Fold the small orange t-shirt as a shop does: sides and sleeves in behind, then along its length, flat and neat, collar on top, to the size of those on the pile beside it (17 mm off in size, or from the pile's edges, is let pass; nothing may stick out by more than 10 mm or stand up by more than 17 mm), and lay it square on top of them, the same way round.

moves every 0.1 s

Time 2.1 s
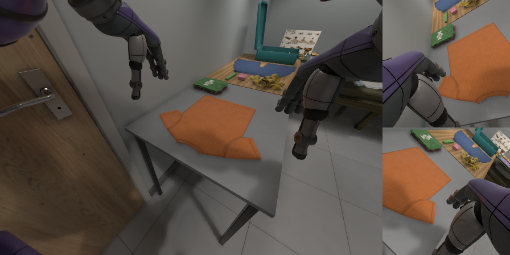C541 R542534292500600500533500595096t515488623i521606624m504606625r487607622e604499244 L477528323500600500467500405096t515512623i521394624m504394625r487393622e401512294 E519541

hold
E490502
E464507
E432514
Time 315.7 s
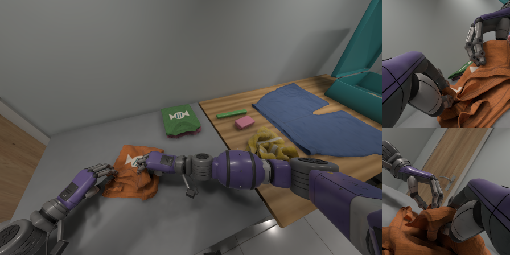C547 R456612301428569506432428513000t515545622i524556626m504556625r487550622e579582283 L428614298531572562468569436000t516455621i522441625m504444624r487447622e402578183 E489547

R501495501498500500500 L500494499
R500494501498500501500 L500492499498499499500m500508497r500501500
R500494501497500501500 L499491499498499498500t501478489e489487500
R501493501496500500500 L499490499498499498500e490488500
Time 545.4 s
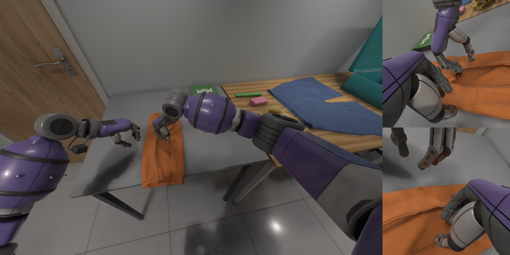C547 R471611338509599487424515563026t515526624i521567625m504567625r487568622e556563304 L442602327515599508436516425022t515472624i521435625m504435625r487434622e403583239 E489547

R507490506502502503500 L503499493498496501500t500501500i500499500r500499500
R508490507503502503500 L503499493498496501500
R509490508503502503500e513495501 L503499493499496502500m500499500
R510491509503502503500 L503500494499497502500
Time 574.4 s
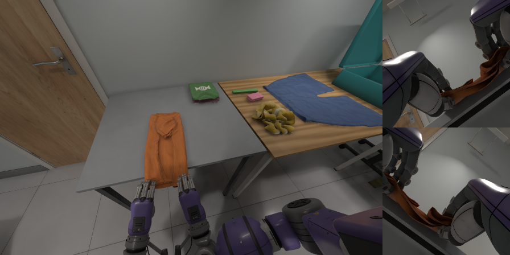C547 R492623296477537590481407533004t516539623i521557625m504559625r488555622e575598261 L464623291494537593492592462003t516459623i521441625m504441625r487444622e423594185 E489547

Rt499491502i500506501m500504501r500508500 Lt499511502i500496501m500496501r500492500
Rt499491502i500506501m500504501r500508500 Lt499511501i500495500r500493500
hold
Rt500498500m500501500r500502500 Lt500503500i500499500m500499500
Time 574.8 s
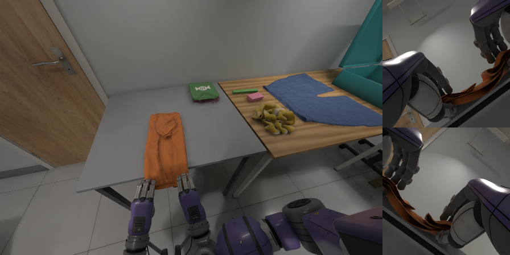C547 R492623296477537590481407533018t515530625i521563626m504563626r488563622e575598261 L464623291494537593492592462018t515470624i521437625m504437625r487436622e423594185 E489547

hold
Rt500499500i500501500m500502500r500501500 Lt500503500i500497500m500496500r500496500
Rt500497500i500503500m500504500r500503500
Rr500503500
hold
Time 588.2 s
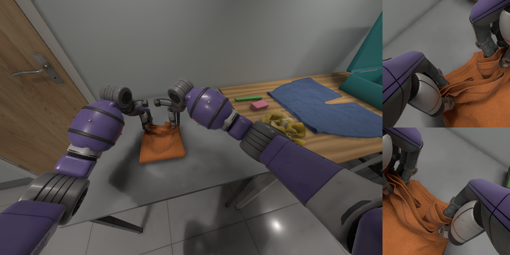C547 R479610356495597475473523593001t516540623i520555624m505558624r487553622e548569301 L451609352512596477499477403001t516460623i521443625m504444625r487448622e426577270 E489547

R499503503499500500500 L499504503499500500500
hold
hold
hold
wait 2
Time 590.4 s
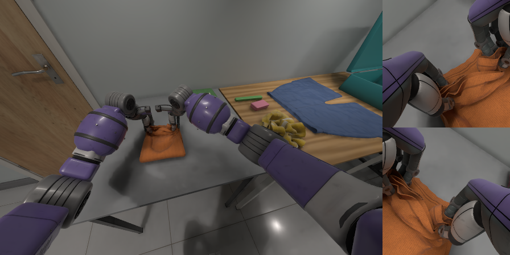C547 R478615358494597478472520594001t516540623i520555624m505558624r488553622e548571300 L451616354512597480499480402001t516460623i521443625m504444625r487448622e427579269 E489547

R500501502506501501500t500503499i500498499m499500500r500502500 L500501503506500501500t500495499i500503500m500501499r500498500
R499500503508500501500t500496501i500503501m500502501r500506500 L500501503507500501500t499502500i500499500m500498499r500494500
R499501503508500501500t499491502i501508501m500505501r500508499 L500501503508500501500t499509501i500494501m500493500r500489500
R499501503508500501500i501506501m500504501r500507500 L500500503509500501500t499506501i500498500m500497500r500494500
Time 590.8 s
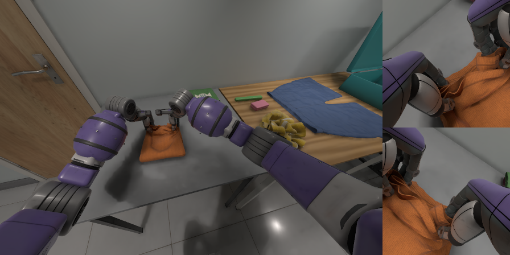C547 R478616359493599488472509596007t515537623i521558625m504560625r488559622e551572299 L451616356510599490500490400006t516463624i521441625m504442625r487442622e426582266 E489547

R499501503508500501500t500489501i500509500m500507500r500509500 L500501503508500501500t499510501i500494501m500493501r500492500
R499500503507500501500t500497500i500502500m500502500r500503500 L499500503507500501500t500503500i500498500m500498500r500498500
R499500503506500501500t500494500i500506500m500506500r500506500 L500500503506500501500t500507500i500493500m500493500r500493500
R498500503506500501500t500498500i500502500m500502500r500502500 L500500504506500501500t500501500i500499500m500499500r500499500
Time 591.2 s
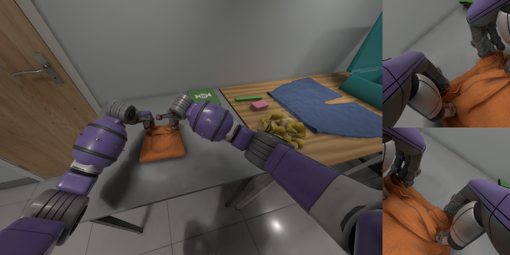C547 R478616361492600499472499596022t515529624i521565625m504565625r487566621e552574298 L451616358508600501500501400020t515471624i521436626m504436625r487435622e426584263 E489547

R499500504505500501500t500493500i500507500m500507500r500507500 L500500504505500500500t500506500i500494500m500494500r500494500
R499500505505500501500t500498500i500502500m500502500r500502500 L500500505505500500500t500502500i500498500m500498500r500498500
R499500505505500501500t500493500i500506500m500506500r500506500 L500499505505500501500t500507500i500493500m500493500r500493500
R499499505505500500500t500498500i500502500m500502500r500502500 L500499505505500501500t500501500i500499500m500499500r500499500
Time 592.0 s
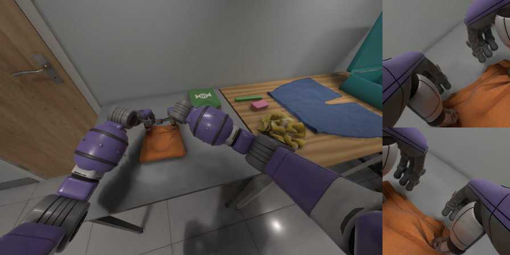C547 R476615365489599513473485595043t515518624i521576625m504576625r487577622e553576296 L451615362507599515500515401039t515480624i521426626m504426625r487425622e426586260 E489547

R499497503501500500500t500494500i500505500m500505500r500505500 L500497503t500506500i500494500m500494500r500494500
R499494503498500500500t500498500i500501500m500501500r500502500 L500493504499500500500t500501500i500499500m500499500r500499500
R499490504497500500500t500495500i500505500m500505500r500505500 L500491504498500500500t500507500i500493500m500493500r500493500
R499489503497500499500t500498500i500502500m500502500r500502500 L500490503497500500500t500502500i500499500m500499500r500499500
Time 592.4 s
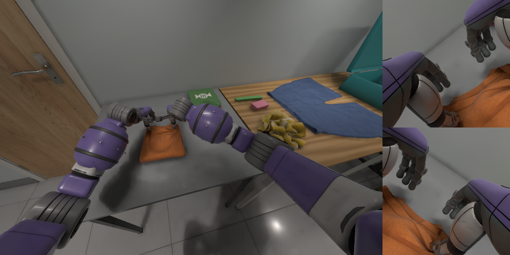C547 R476613367489599512473486595051t515514624i521580625m504580625r487581622e552575297 L451613363507599514500515401048t514485625i521421626m504421626r487421622e426585262 E489547

R499489502497500499500t500496500i500504500m500504500r500504500 L500489502497500499500t501506500i500494500m500494500r500494500
R500490501497500500500i500502500m500502500r500502500 L499490501496500499500t501502500i500499500m500498500r500499500
R501492500496500499500t500496500i500504500m500504500r500504500 L500492500495500500500t500505500i500495500m500495500r500495499
R501494499495500499500t501498500i500502500m500502500r500502500 L501494498495500500500t500502500i500498500m500498500r500498499
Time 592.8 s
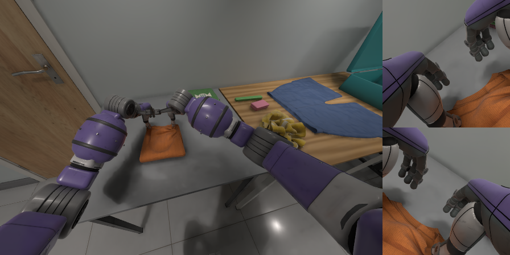C547 R476609367490599507472491596059t514510624i521584625m504584625r487585622e551572299 L451609364508599509500509400058t515490625i521417626m504417625r487417622e426582266 E489547

R501495497493500499500t501496500i500504500m500504500r500503500e498491505 L501495497494500499500t500504500i500495500m500496500r500495500
R501495495493500499500t500498500i500502500m500502500e499491505 L501495495493500499500i500498500r500498500
R501495494493500499500t500497500i500503500m500503500r500503500 L502495494493500499500t500504500i500497500m500496500r500497500
R501496493493500499500t500497500m500502500 L502496494493500499500i500497500r500497500
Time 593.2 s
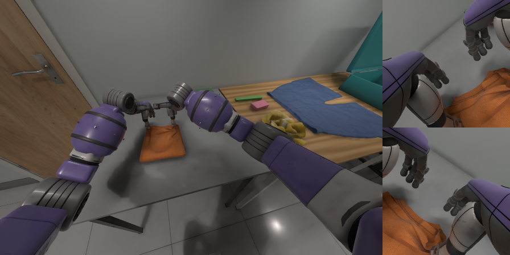C547 R476607365492600498472499596065t515507624i521587625m504587625r487587622e550569301 L451607362509600500500501400065t515493625i521413626m504413625r487413622e427579268 E489547

R501497495495500499500i500502500m500502500r500502500 L501497495494500499500
R501499497496500499500 L501498497496500500500
hold
hold
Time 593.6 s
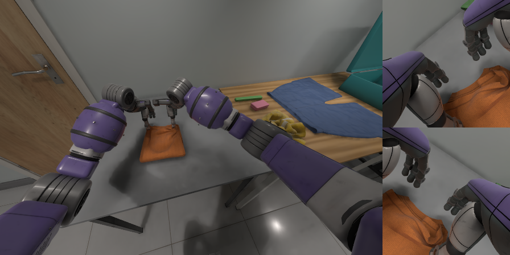C547 R477606363493599491472507596070t515504624i521589625m504589625r487589622e549568302 L452606360509599493500493400069t515495625i521411626m504411625r487410622e427578270 E489547

hold
R499502499 L499503500
R500505499501500500500t500501500i500499500 L499506501501500500500i500501500m500501500r500501500
R500509498 L499510503502500500500t500497500i499500500
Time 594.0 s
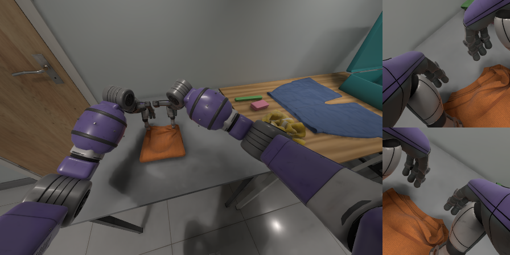C547 R477607363493599491472507596070t515504624i521589625m504589625r487590622e549568302 L452607360509599494500494400069t515495625i521411626m504411625r487410622e427578270 E489547

R500511497502500501500r500499500 L498513504502500500500t500492500i500502500m500502500r500502500
R500513497502500501500m500499500 L498515504502500500500t500501500i500498500m500500499
R500514497503500500500m501500500r500498500 L498516504503500500500t500497500i500502500m500502500
R500514497503500500500t500505500i500497500m500499500r500499500 L498516505503500501500t500503500m500501500
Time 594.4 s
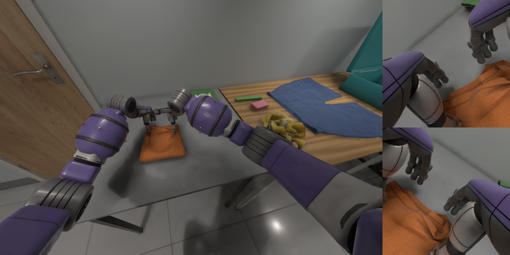C547 R477613362492600495472503596068t515505624i521588625m504589625r487588622e550572299 L451614362509600498500498400064t515492625i521412626m504413625r487412622e428580268 E489547

R500512498t500502500i500498500m500498500r500499500 L497514504502500501500t500501500i500500499r500501500
R501511498502500501500t500503500i500498500 L498511503502500500500i500501500
R500507499t500499500r500499500 L499508502i500501500
R500504500502500500500m500499500
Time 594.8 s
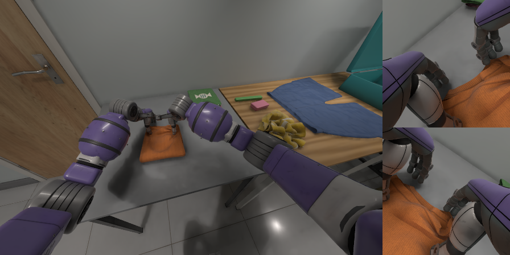C547 R477617361491600497472500596063t515508624i521586625m504587625r487588622e551574298 L450618363509600500500500400065t515493625i521413626m504413625r487413622e429581267 E489547

R499502502t500499500m500499500r500499500
R499501504501500500500
R498500506501500500500r500498500
R498500508501500500500t500501500r500499500
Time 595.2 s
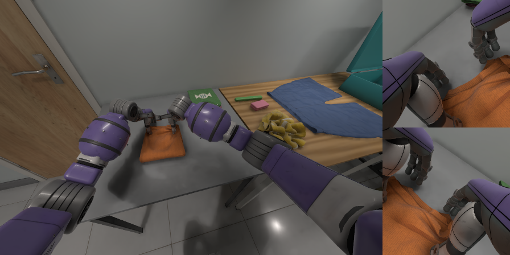C547 R476617363492600499472498596064t515507624i521586625m504586625r487586622e550574298 L450618363509600500500500400065t515493625i521413626m504413625r487413622e429581267 E489547

R498500509501500500500t499500500r500499500
R498500509501500501500t500505500i500497500m500498500r500495500
R498500508502500501500t500501500i500499500m500499500r500499500
R499500509t500504500i500497500m500498500r500495500
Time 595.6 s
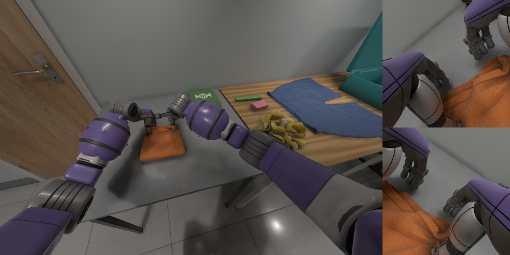C547 R475617367491600501472496596060t515509625i521584625m504585625r487583622e548573298 L450618363509600500500500400065t515493625i521413626m504413625r487413622e429581267 E489547

R499500510t500499500i500501500m500499500r500502500
R498500510501500500500i500501500
R497500510t500499500i500501500
R498500511502500500500
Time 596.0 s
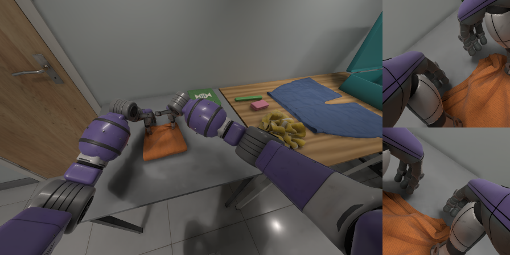C547 R474617371491600502472495596061t515508625i521585625m504584625r487585622e545572299 L450618363509600500500500400065t515493625i521413626m504413625r487413622e429581267 E489547

R499499510t500501500
R499499507
R499499505501500500500
R499498503
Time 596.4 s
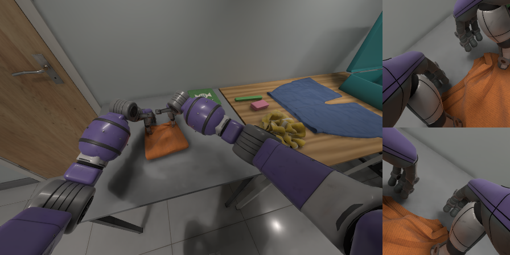C547 R474617374491600504472494596061t515508624i521585625m504584625r487585622e543570300 L450618363509600500500500400065t515493625i521413626m504413625r487413622e429581267 E489547

R500495501500500500500
R500492500499500500500
R500490500498500500500
R500489500
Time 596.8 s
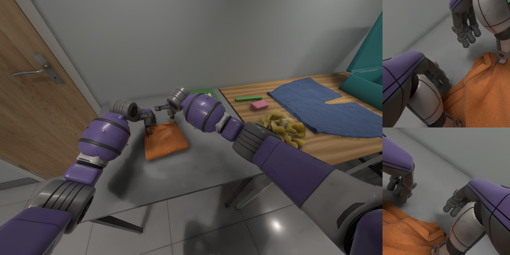C547 R474613374491600502472495596060t515509625i521585625m504584625r487585622e543569301 L450618363509600500500500400065t515493625i521413626m504413625r487413622e429581267 E489547

R500491500498500500500m500501500r500501500
R501494498497500499500e502494503
R501496495497500499500t500498500i500502500m500502500r500502500e503495503
R502497491496500499500
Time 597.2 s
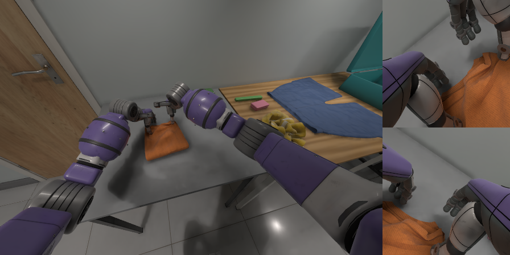C547 R475611373492600498472499596062t515508625i521585625m504586625r487586622e544567302 L450618363509600500500500400065t515493625i521413626m504413625r487413622e429581267 E489547

R503497488496500500500t500497500i500503500m500502500r500502500
R503498487496500500500m500502500
R503498488496500499500t500498500m500502500r500502500
R502498490496500499500
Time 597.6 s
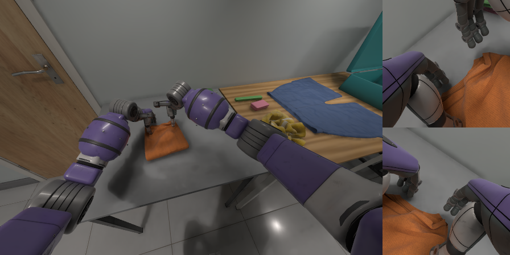C547 R476610368492599493472504596066t515506625i521588625m504588625r487588622e546568302 L450618363509600500500500400065t515493625i521413626m504413625r487413622e429581267 E489547

R502499493
R501500496499500500500
hold
hold
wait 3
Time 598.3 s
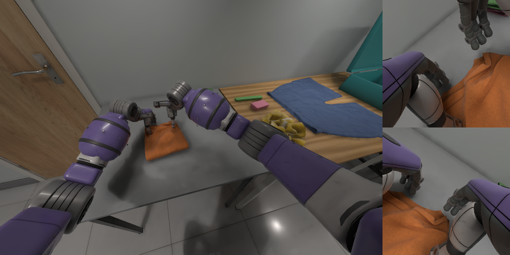C547 R476609366493599491472507596067t515506625i521588625m504588625r487589622e547568302 L450618363509600500500500400065t515493625i521413626m504413625r487413622e429581267 E489547

R499501502499499500500 L499500500500499500500r500501500
R498503504499497500500i500501500 L499500500500497500500t500501500i500499500m500499500r500499500
R498505506499495500500 L498501501500495500500
R498506508499493500500t500499500m500501500r500501500 L498501501499494500500t500502500m500498500r500498500
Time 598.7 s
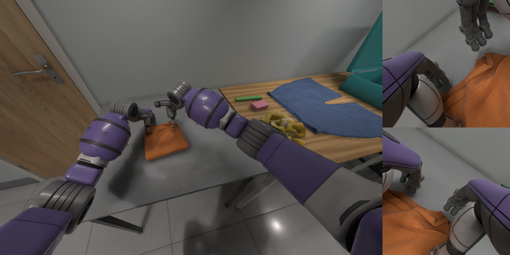C547 R476611367493599489468508595068t515505625i521588625m504588625r487589622e546567302 L450618364509600500504500400066t515493625i521413626m504413625r487412622e429582267 E489547

R497507510499492499500 L497500500499493500500i500499500
R497508511498492499500 L497499501499493500500i500499500
R497509510498492500500 L497500501499493500500i500499500
R498509510499493500500 L497500501499492499500t500501500i500499500m500499500r500499500
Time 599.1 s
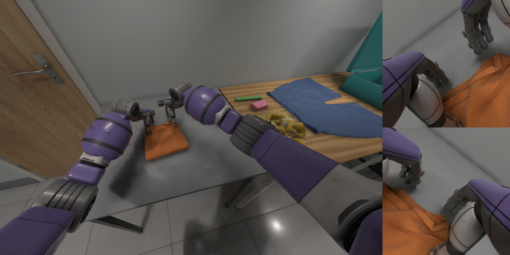C547 R475614371496599486459511590069t515505625i521588625m504589625r487590622e540564303 L448618364509600499513498401068t515495625i521412626m504411625r487411622e430582268 E489547

R498508507499494500500 L498501500499493499500
R498506504500496500500 L499501500499495500500
R499505502 L499501500498497500500
R500506501 L500501500497499499500
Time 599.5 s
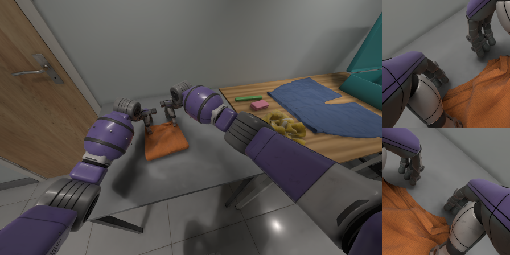C547 R474617374497599485452511587069t515505625i521588625m504589625r487590622e537563304 L448618364510599498522496403069t515495625i521411626m504411625r487410622e432581268 E489547

R500505501 L500502500497500499500
R500505500 L500502501497500499500
R500504500 L500502501497500499500
R500504500 L500502501497500499500
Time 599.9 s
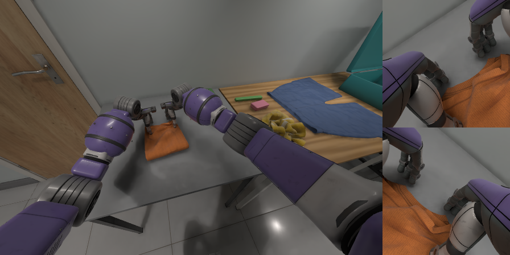C547 R474619374497599485452511587069t515505625i521588625m504589625r487590622e536563303 L448619364512599493522491403069t515495625i521411626m504411625r487410622e432580270 E489547

R500502500 L499503500
R500502499 L500502500499500499500
Lt501497500i500501500m500501500r500505500
Rt500502500i500499500m500498500r500498500 L500500500499500500500t501493500i500504500m500503500
